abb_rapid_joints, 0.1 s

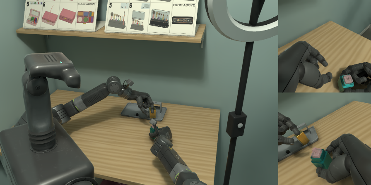R joints 73 10 -90 80 16 -27 129, 559 197 829, 0 87 -50, 100 0 0, 16, tips 15 26 124, 15 69 125, 7 45 63, -10 43 55, -22 42 51. L joints 47 50 -25 98 67 -65 45, 580 259 905, 7 -59 -80, -99 -13 1, 7, tips 15 -31 124, 16 -63 125, 6 -43 74, -10 -40 66, -21 -39 59. Torso joints 219. Base. Camera -54 -581 1616, 49 72 -49, 81 -59 -5
T_ROB_R: MoveAbsJ [73.0,9.6,-90.1,79.9,16.0,-27.1,129.0], vmax, fine, tool0;
T_ROB_R: g_MoveTo 16.1;
T_ROB_R: Set_thumb [15.1,26.1,124.1];
T_ROB_R: Set_index [15.0,69.2,124.9];
T_ROB_R: Set_middle [6.5,45.2,62.9];
T_ROB_R: Set_ring [-9.8,42.7,55.5];
T_ROB_R: Set_little [-22.0,41.5,50.7];
T_ROB_L: MoveAbsJ [47.3,50.3,-25.2,97.9,67.3,-64.7,44.6], vmax, fine, tool0;
T_ROB_L: g_MoveTo 6.9;
T_ROB_L: Set_thumb [15.2,-31.3,124.3];
T_ROB_L: Set_index [15.5,-63.0,125.2];
T_ROB_L: Set_middle [6.4,-43.4,74.0];
T_ROB_L: Set_ring [-9.7,-40.4,65.9];
T_ROB_L: Set_little [-21.1,-38.6,59.4];
Set_torso [218.6];
Set_base [0.0,0.0,0.0];

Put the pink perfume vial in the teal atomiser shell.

T_ROB_R: MoveAbsJ [72.9,9.6,-90.1,79.6,16.0,-26.9,128.9], vmax, fine, tool0;
T_ROB_R: g_MoveTo 0.6;
T_ROB_R: Set_thumb [15.6,46.2,118.1];
T_ROB_R: Set_index [18.0,48.1,118.8];
T_ROB_R: Set_middle [6.6,44.5,62.6];
T_ROB_R: Set_ring [-9.9,42.9,55.1];
T_ROB_R: Set_little [-21.7,41.5,50.7];
T_ROB_L: MoveAbsJ [51.7,50.4,-28.4,96.9,58.4,-69.3,49.6], vmax, fine, tool0;
T_ROB_L: g_MoveTo 3.6;
T_ROB_L: Set_thumb [15.2,-34.3,123.3];
T_ROB_L: Set_index [15.5,-60.0,124.2];
T_ROB_L: Set_middle [6.3,-43.5,74.2];
T_ROB_L: Set_ring [-10.7,-40.4,66.1];
T_ROB_L: Set_little [-20.8,-38.7,59.4];
Set_base [0.2,0.0,0.0];
